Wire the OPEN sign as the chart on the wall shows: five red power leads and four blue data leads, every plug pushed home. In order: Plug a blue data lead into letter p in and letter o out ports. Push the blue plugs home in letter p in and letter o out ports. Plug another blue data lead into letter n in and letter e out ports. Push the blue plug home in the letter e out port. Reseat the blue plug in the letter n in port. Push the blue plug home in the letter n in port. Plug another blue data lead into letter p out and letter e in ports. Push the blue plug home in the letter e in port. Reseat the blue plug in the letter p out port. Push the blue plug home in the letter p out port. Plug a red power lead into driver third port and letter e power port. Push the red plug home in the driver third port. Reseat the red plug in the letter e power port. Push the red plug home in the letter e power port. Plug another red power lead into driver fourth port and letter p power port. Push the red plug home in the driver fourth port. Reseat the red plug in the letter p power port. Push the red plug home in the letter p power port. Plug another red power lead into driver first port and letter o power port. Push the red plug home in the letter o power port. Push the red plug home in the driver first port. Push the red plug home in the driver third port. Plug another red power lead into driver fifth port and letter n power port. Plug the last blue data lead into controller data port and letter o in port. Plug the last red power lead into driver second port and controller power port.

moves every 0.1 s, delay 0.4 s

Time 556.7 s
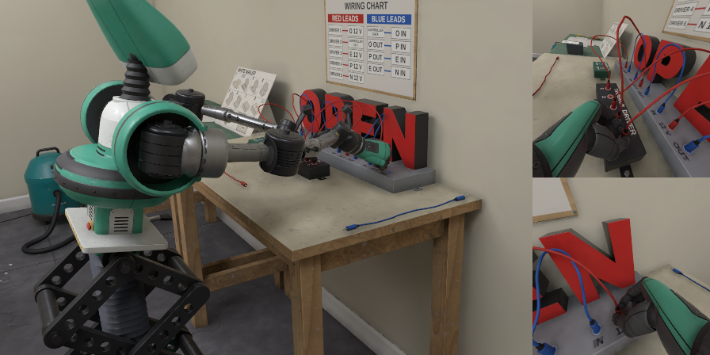C518 R581626666517570570598497478000t517538624i516558625m507545563r490543556l478542551e507587565 L530627692564569533547498412000t516462624i516442625m507455563r490457556l478458551e435579683

hold
hold
hold
R502511500 L502511500
R501512500 L502512500
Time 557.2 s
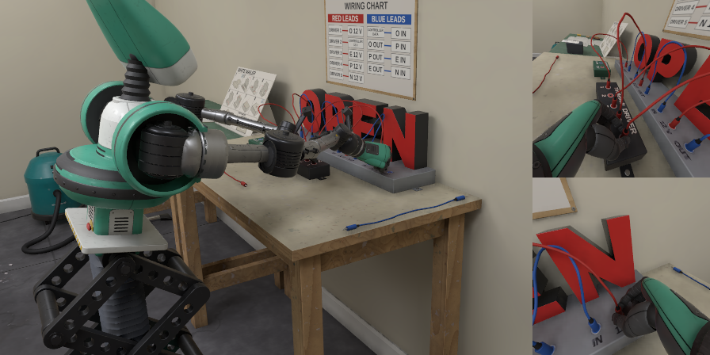C518 R581627666518569570598497478000t517538624i517558624m507545563r490543556l478542551e507588565 L530629692564569533548498412000t516462623i517442625m507455563r490457556l478458551e435582683

hold
R502512501
L502512501
hold
R502511501t499523490i504476489 L502511501t500477490i504524489
R501507500t499508497i501491497 L501507500t500492497i501509497
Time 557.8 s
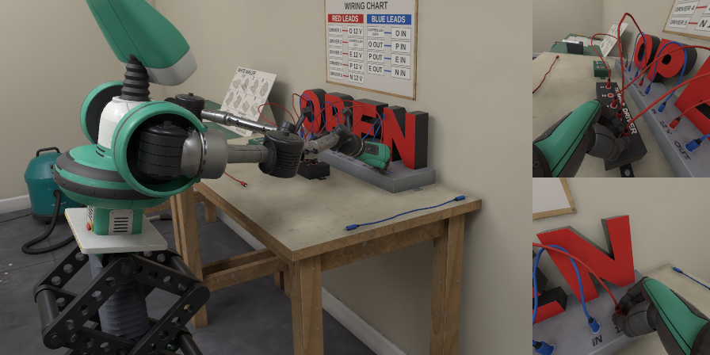C518 R581627666518569570598497478000t517538624i517558625m507545563r490543556l478542551e507588565 L530629692564569533548498412000t517462624i517442625m507455563r490457556l478458551e435583683

R500502500t500499500i500501500 L500502500t500501500i500499500
R500501500t500499500i500501500 L500501500t500501500
R500500500t500499500i500502500 L500499500t500501500i500498500
Rt500498500i500502500 L500498500t500502500i500498500
R499498499 L499498499
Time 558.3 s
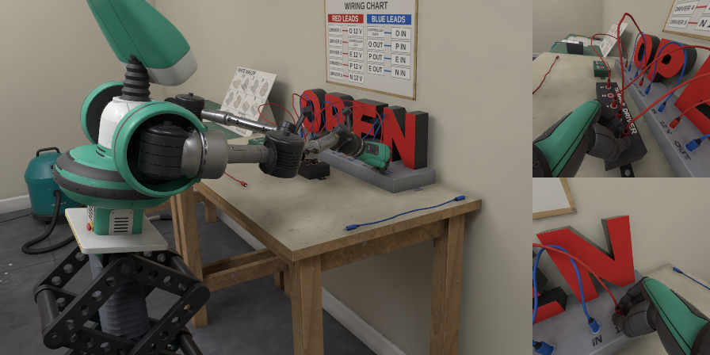C518 R581627666518570570598497478000t517537624i516558625m507545563r490543556l478542551e507588565 L530629692564569533547498412000t517463624i516441625m507455563r490457556l478458551e435583683

R498496495 L495497497
R498494489t499497500m500499504r500499502l500499502e511496483 L491494494t500502500i500501500m500500502r500501502l500501501
R497489483m500499505r500500503l500498504 L488488490t499502500i499500500m500502506r500500504l501502505
R496482479t498498500i499500500m500498505r500498505l500499503 L486482485m500501504r500501504l500501503
R496477479m500498504r500500504 L487478482i499499500m499501507r500502506l501502505
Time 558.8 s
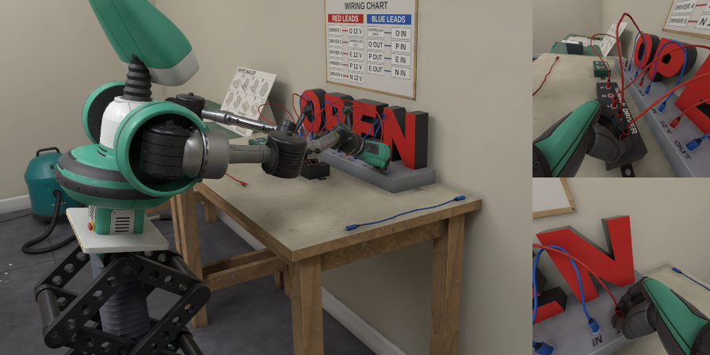C518 R581627666517570569598498478004t517534624i516561625m507545563r490543556l478542551e508588564 L530628692564570532547498412004t517466624i516438625m507455563r490457556l478458551e434582684

R496476482i499501500m500498504r500497504l500500502 L490477484t499501500r500502505l501501504
R497483489m499500502r500498504 L494484489m500500505r500501504
R499492495m499500502 L497493495m500500502r500500502
Rm500500502r500500502l501500502 Lm500500502r500500502l500500502
Rm500500502r500501502 Ll500500501
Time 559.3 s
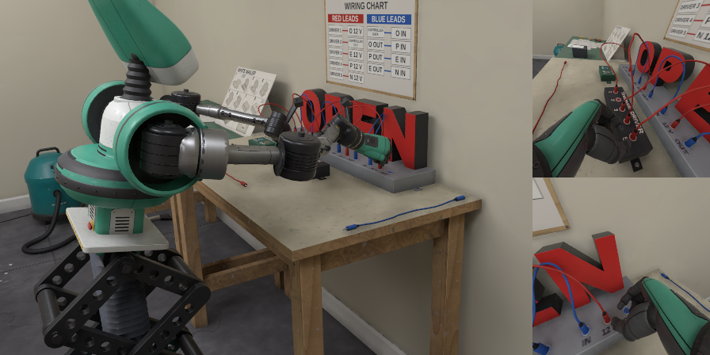C518 R578617655517570569597498478006t516531624i516562625m507542570r490542562l478540555e516585548 L522618684564570532547497412006t516468624i515437625m506457571r490459563l478461557e431579686

R500500499
Rm500501501l500500502
Rm500501501
Rm500501501
Rm500501501l500499501
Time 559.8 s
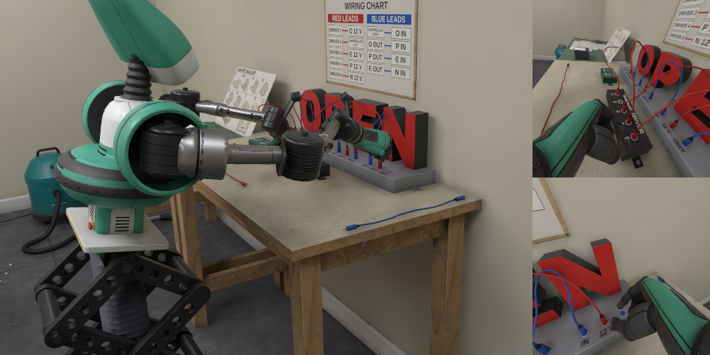C518 R578615654517570569598498478006t515531624i515563625m507542572r490540566l479540558e517584546 L522616683564570532547498412006t515469624i515437625m506457574r490460566l479461559e431578686

R499501500m500501501
hold
Rl501500500
R500500500
hold
R501498494499498499500t500497500i500502500 L498500497499500502500t500503500i500497500
R502494483496496498500e507493481 L495498493498500504500e502495500
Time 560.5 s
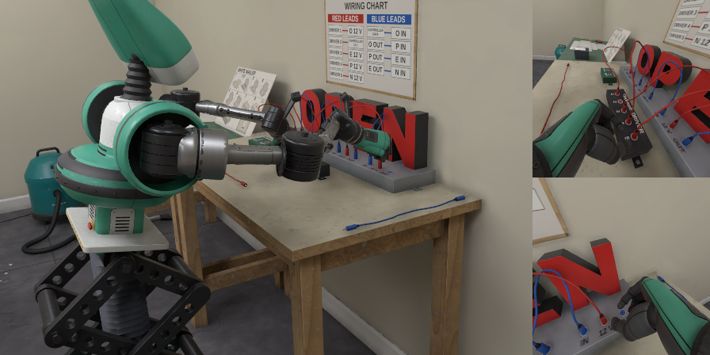C518 R578615654517570569598498478007t515531624i515563625m507543574r490541566l479539560e517584546 L522616683564570532547498412006t515469624i515437625m506457574r490460566l479461559e431578686

R504490470493493497500e510489470 L494497488498501507500e504493499
R506489459490489496500e510489460 L494497484497501509500
R506489455488487495500e508488458 L496498482496501511500
R505492457487487495500 L499499482495501512500
R503493461487487495500 L501500482495501511500
R503495463487487495500 L503502482496501511500
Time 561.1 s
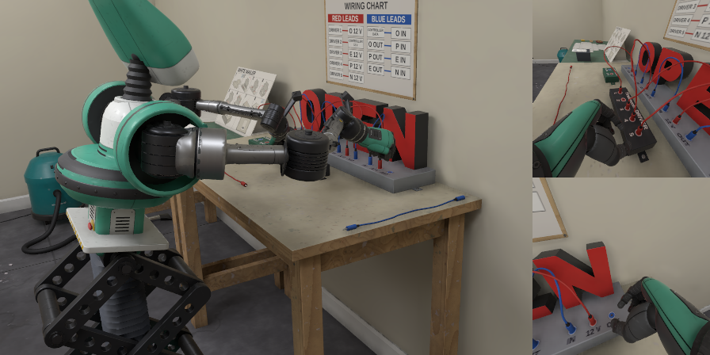C518 R579612645514575565599493486011t515528624i515565625m507543574r490541566l479539560e519582538 L520616679558576530547499411011t515472624i516435625m506456574r490460566l479461559e432577686

R502496465487487495500 L505502483496501511500
R501496467487487495500 L506503483496501510500e516492488
R500497470487487495500 L506504484496501509500e517488487
R500498472487487494500 L507504484496501509500e516490486
R499500474487487495500 L508505484496501509500e517494485
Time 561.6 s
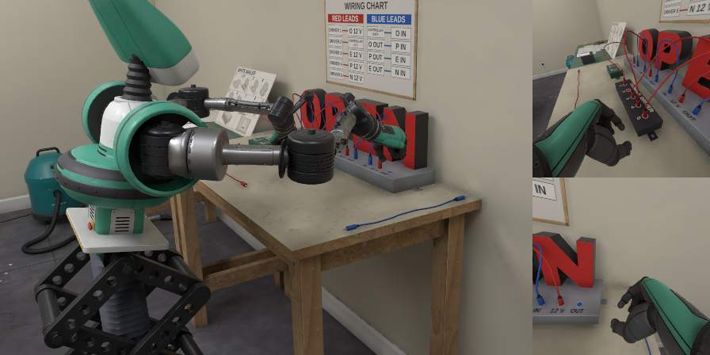C518 R581609622509587548598482513011t515528624i515565625m507543574r490541566l479539560e521577517 L519616669541588522545501411011t515472624i515435625m506456574r490460566l479461559e439576681

R499499476487487495500 L508505485497501509500e516495484
R498501478487487495500 L509507485497502509500e516497483
R497499480488487494500 L510506486497501508500e514498483
R496501482487487495500 L509508486497501507500e515498482
R496501483487488495500 L510507486497501507500e514497481
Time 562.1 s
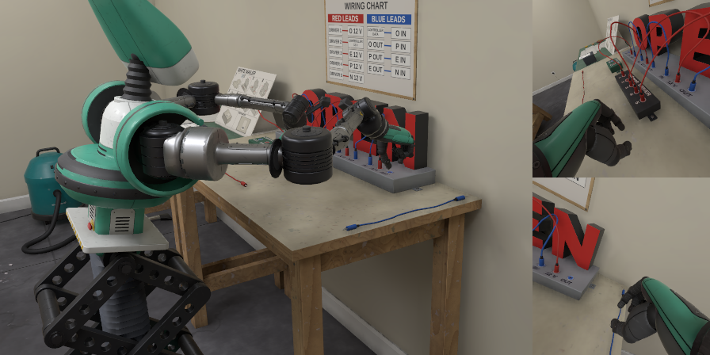C518 R580608606510596528589479540011t515528624i515565625m507543574r490541566l479539560e519572505 L522619659525596515543502410011t515472624i515435625m506456574r490460566l479461559e449572673

R495502485487487495500 L511507487497501507500
R494503487487487495500 L511508488497501506500
R493503489487487495500 L512509488497501506500
R493503491488488494500 L512510488498501506500
R493503493489489495500 L511509489498501505500
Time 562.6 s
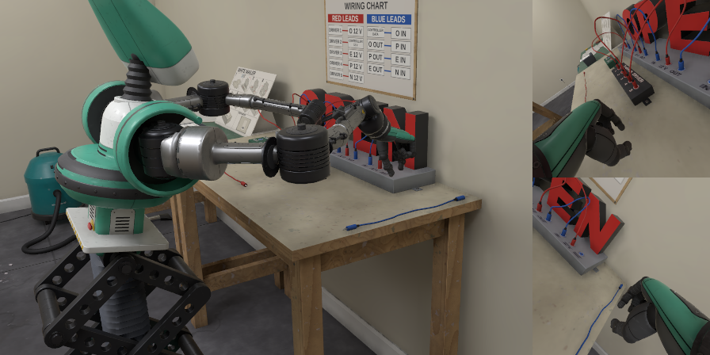C518 R579609595516598507574483565011t515528624i515565625m507543574r490541566l479539560e517570499 L527623651510599509541504409011t515472624i515435625m506456574r490460566l479461559e457570663

R494503496490490496500 L509507491499500503500
R495501498493493497500e500495501 L506505495499500502500
L503503498
hold
hold
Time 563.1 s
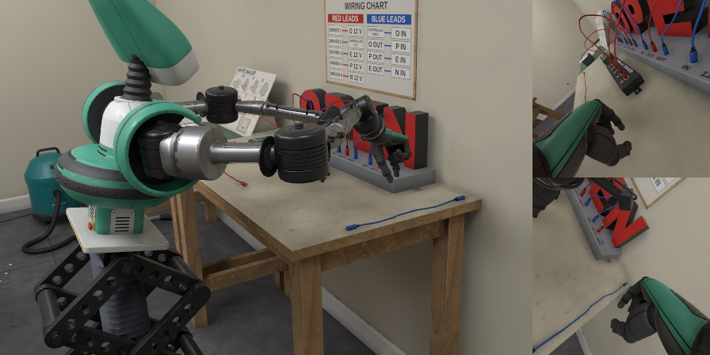C518 R576611589526596490556493583011t515528624i515565625m507543574r490541566l479539560e516569496 L533628645499600504539504408011t515472624i515435625m506456574r490460566l479461559e464573650

R500500500
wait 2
L499498500
hold
L500499500
hold
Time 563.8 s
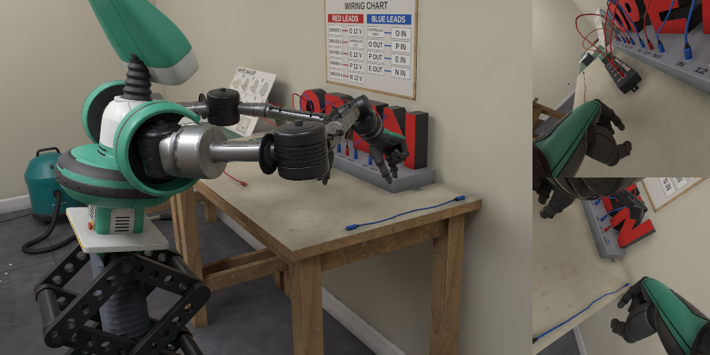C518 R575611588528595487552496585011t515528624i515565625m507543574r490541566l479539560e516567496 L534630644498600503539504408011t515472624i515435625m506456574r490460566l479461559e466574646

hold
hold
B499496500
B497488500
B494480500
B492473500
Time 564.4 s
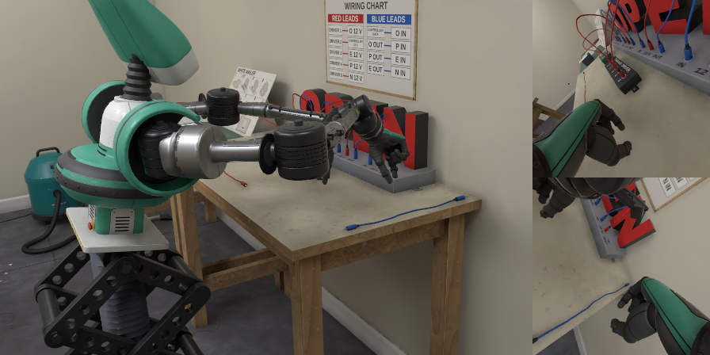C518 R575611588528595487552496585011t515528624i515565625m507543574r490541566l479539560e516567496 L534629644498600503539504408011t515472624i515435625m506456574r490460566l479461559e466574647

B490466500
B489460500
B488455499
B487452499
B486450500
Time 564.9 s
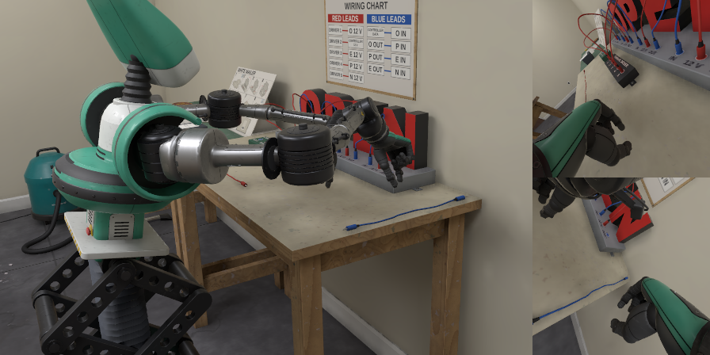C518 R577611579528595487552496585011t515528624i515565625m507543574r490541566l479539560e518567488 L536629634498600503539504408011t515472624i515435625m506456574r490460566l479461559e467574638

B486449500
B486450500
B487453500
B488457500
B489462500
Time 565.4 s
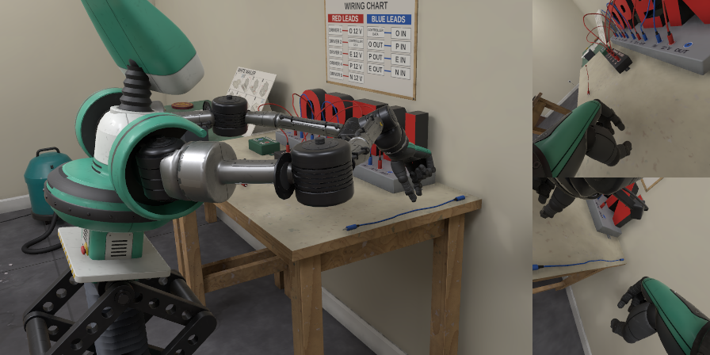C518 R583611552528595487553496585011t515528624i515565625m507543574r490541566l479539560e523567463 L542629608498600503539504408011t515472624i515435625m506456574r490460566l479461559e473574613

B491469500
B493476499
B495484499
B498492500
hold
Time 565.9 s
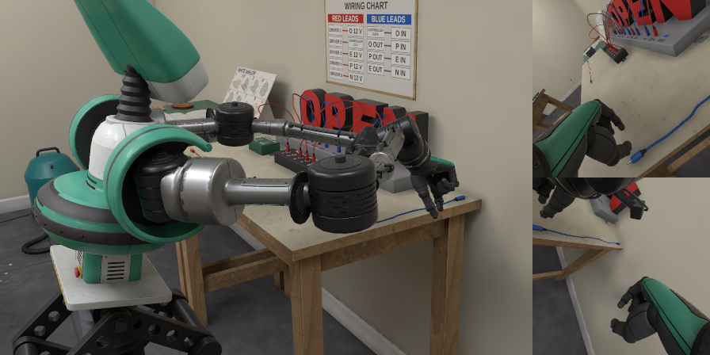C518 R588612528528595487553496585011t515528624i515565625m507543574r490541566l479539560e528567438 L547629584498600504539504408011t515472624i515435625m506456574r490460566l479461559e478574588

hold
hold
hold
L498511499500499500500
L497523501501498500500
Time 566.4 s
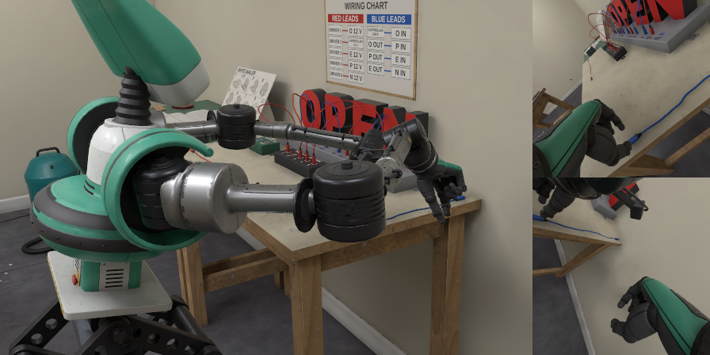C518 R589611522528595487553496585011t515528624i515565625m507543574r490541566l479539560e530567430 L548629578498600503539504408011t515472624i515435625m506456574r490460566l479461559e480574581

L498524501
L499518501
L499511500
L499505499
Lt500501501
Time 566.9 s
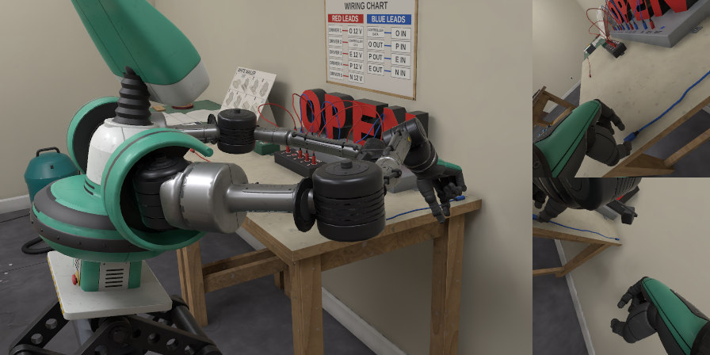C518 R589611522528595487553496585011t515528624i515565625m507543574r490541566l479539560e530567430 L548636578497600504540505409011t515472624i515435625m506456574r490460566l479461559e480577580

Lt499501501
hold
L500503501t499502501
L500503501500500500500
Lt500499501i500502500
L499502500t500496500i500504500
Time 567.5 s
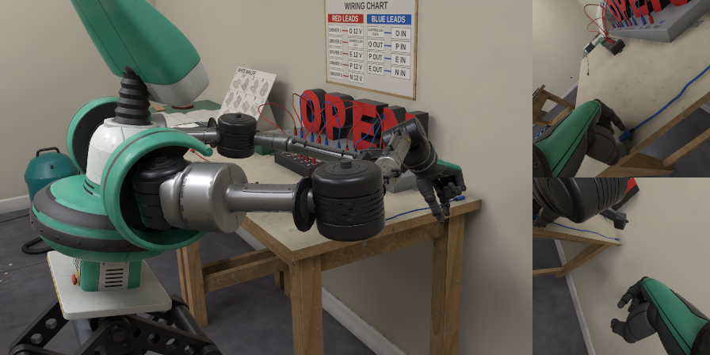C518 R589611522528595487553496585011t515528624i515565625m507543574r490541566l479539560e530567430 L548639578498600504540505409009t516470624i515435625m506456574r490460566l479461559e480579580

L499500500t500495500i500504500
Lt500495500i500505500
Lt499495500i500505500
L499501501t500495500i501505500
Lt500494500i501505500
Lt500495498i500504499
